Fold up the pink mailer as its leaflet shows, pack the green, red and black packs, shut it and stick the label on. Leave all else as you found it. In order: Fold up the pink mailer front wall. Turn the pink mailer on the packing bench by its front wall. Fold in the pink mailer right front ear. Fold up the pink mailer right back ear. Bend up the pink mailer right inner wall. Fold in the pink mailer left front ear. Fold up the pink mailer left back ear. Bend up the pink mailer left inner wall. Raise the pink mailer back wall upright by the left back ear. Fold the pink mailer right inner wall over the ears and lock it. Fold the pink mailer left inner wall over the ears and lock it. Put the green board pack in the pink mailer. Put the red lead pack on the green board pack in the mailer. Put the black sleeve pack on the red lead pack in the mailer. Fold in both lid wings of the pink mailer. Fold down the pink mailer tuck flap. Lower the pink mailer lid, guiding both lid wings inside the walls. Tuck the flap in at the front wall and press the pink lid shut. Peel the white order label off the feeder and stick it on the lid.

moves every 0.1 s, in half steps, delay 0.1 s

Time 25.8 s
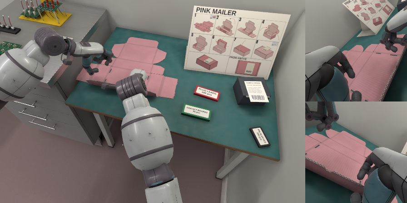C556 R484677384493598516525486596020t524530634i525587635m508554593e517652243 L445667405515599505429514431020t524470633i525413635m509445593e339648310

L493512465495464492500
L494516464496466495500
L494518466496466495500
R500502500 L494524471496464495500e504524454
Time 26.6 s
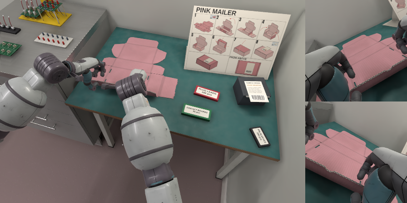C556 R484677384493598516525486596020t524530634i525587635m508554593e517652244 L443676395522597508471514405020t524470633i525413635m509445593e342658291

L501524498500492500500e492500498
L500506500500498500500e498500499
hold
hold
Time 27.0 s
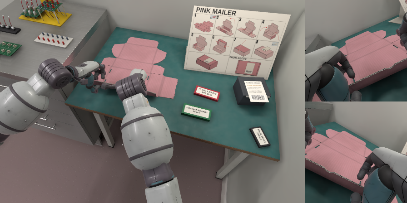C556 R484677384493599516525486596021t524530634i525587635m508554593e517652243 L443679395522597508475514404020t524470633i525413635m509445593e341658290

hold
hold
R499498497
R499498495
hold
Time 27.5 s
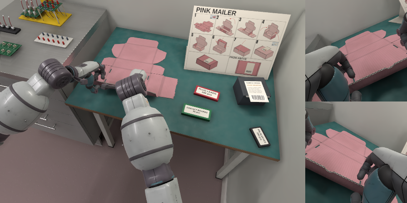C556 R484677383493599516525486596021t524530634i525587635m508554593e517652243 L443679395522597508475514404020t524470633i525413635m509445593e341658290

hold
hold
R502504501503498499500t500503500i500497500 L505504499503498499500t500498500i500503500
R504506500508498498500t501505500i501495500 L509506496508498498500t500495500i500505500
R505510499510498499500i501495500 L510510495511498497500
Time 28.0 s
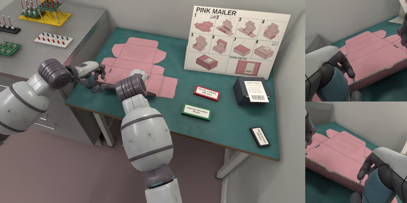C556 R484677383494598517524485596018t524531634i525585635m508554593e517652242 L443679395522597510476515404019t524470633i525415635m509445593e342659289

R504508498510498499500t500503500i500495500 L510508495511500497500i501505500
Ri501495500 L507506497505500499500i501505500
Rt500502500i501495500 Lt500499500i501505500
Rt500502500i501495500 Lt500498500i500505500
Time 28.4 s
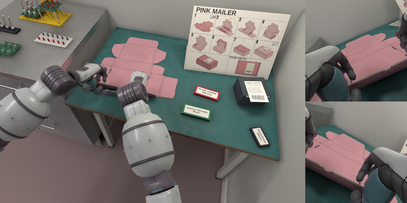C556 R485678383494597522523479595011t524535634i526579635m508554593e517653239 L445680394524596515476521405011t524465633i526421635m509445593e342660286

Rt500503500i500495500 Lt500497500i500505500
Rt500503500i500495500 Lt500496500i500505500
Rt500503500i500495500 Lt500496500i501505500
Rt500504500i501495500 Lt500496500i501505500
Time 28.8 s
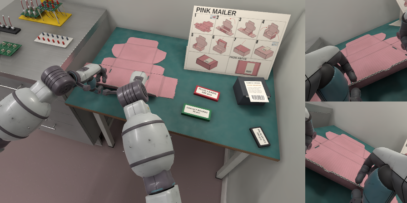C556 R485678383494597522523479595005t524538634i527573636m508554593e517653239 L445680394524596515476521405005t524462633i527427635m509445593e342660286

Rt500504500i501495500 L500500500t500496500i501505500
Rt500505500i501495500 Lt500496500i500505500
Rt500505500i500496500 Lt500496500i500504500
Rt500505500 Lt500495500
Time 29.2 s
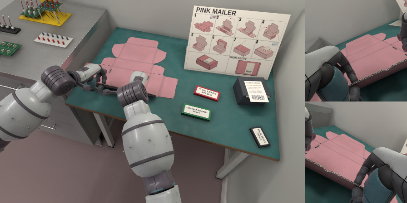C556 R485679383494597522523479595000t524543634i528567636m508554593e517653239 L445680394524596515476521405000t524457633i528433636m509445593e342660286

Rt500501499i500498499 Lt500499499i500502499
R503500499t501504496i501494496m500500497 L501500498500498500500t501496497i501505497m500500497
R512496496500494500500t501508495i502491494m500499496 L509498489500494500500t501492495i502509494m500501496e498498503
R523490493501488498500t501509495i502491494 L520494475500488500500e496496507
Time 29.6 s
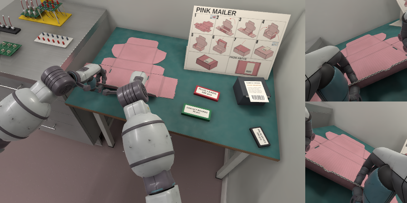C556 R485678383494597522521479596000t524544633i528566635m508554591e519652238 L446680393524596515478521405000t524456633i528435635m509445591e342660286

R538490488500480500500t501510496i502491495m500500496 L532494458500480500500t501490496i502509495m500500496e506498506
R547498484499474502500m500500496 L540500445499474502500i501507496e517502503
R553500485499472502500m500500496 L549502438499470502500e525500508
R552498487500472500500i501491495m500500496 L549500441500470500500m500500496e534500509
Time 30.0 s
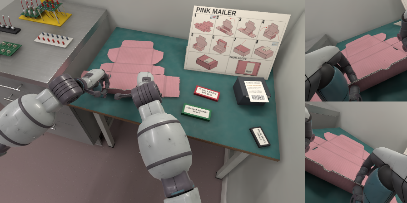C556 R494678380491597521505479598000t525546633i529565635m509554586e533643235 L453679383520596519494521402000t524456633i528437634m509444589e344660287

R549496488500470500500 L550500444500470500500e555506493
R548498487499472502500m500500496 L549502445499472502500e574514474
R541498490499478502500 L541504455499476502500m500500496e570512469
R530502492499484502500t501507496m500501497 L531506467499482502500
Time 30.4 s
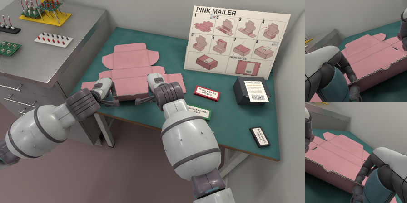C556 R503677377487597519486479597000t524546633i528565635m509554581e548629233 L463679372517596523513521403000t524456633i528437634m509442586e357662284

R515502498499490502500 L515506483
L504506493499496502500m500500497
Rm500501498
L497506501
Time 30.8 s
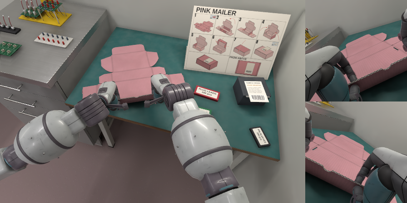C556 R504678377486597518482479596000t524546632i528565635m509555579e551626234 L465679370515596523518521404000t524455633i528436635m509442582e361662282

L497506501500500500500m500502498
hold
R502498501
hold
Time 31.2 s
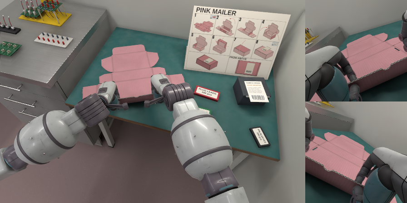C556 R504678377486597518482479596000t524546632i528565635m509556578e551626234 L465679370515596524518521404000t524455632i528435635m509444580e361662282

R502498501
L498506499
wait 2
R500498500499500502500t500504498i501495497 Lt501496498i501504498
R500500500496500502500t500501500i500499500 Lt500501500i500501500
R501502498495500504500t500499500i500501500 L498504499i500499500
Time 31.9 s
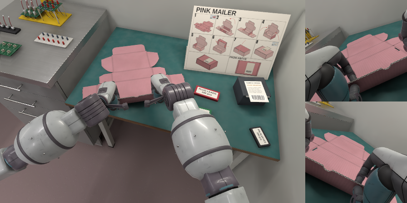C556 R504678377485597517482480596000t524545633i528565635m509556578e551626234 L465679370515596524518521404000t524455632i528435635m509444580e361662282

R499502497493500503500 Lt500501500
R498502499493498503500t500499499i500501499 L499502502t500501500i500499500
R498500499495498504500t500499500i500501500 L499496502500502500500t500501500i500498500
R498502499495500504500t500495500i499505500m500500501 L500486496499506502500t500505500i499494500m500500501
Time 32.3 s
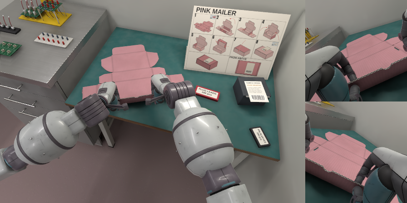C556 R504678376482598514482483597000t524544632i528567635m509556578e552625235 L465679370515596523517521404000t524457633i528434635m509444579e360662282

R499504497495498504500t500491501i498512500m500499506 L503474490501512503500t500510501i498488500m500501506
R504502498502490504500t500489501i498514500m500499507 L504460489501520505500t500512501i498486500m500502509
R509502496511480504500t500489501i498513500m500500507 L501454494499528509500t500511501i498487500m500502509
R511500497517472506500t500490500i499511500m500500508 L497460510498534511500t500510500i498488500m500500507e464480553
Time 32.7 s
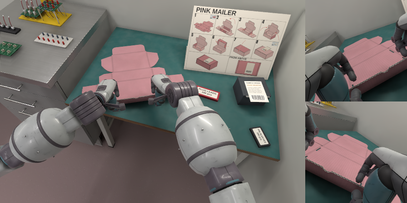C556 R504678376479597514475481595015t524533633i526581635m509555585e554622235 L465672368514597522503522402016t524469634i526419635m509446588e358661286

R515500498520470505500t500489504i499511499m500500507 L494476526497538510500t499510504i498489500e454476561
R514498499523470504500t497488510i498511504m500499505 L491486539498538508500t497511510i498489505m500500503e451472562
R513498498525470505500t496489515i497511510 L489492542498538508500t496511515i497491510
R511496497525472505500t498490515i497509514m500500501 L488492544499538509500t499508514i497489516m500500501
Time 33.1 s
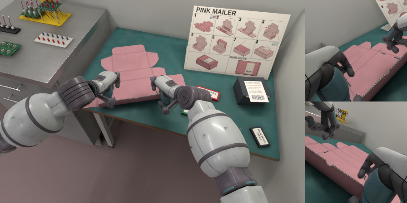C556 R507678376471593524456465583036t522518643i523595640m509554592e556620234 L463668374512598517476520405036t521482643i523405640m509446593e348655298

R509500496525472505500t500490510i498507514 L488494544498538511500t501509509i498494513
R508498498527472505500t502490504i499510509 L488492544498536508500t502509505i499491509
R508498498527472505500t502492501i500509504 L488492547498536508500t502506502
R511496497527472505500t500495500i500506501 L489496545499538509500t500502500
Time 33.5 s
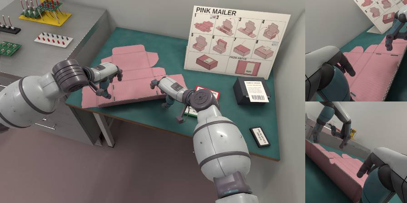C556 R509677376462586535443449564054t523506653i521608654m509554593e548629232 L461667383508599514450516415053t523493653i521393655m509446593e341648310

R513494494527472505500 L489496542499538509500t499500500
R512494491526474504500t499500500 L492502537498538508500
R512494491524476503500 L492506533497538510500t499500500e475452553
R509498493515484502500 L495514527497538510500e480454549
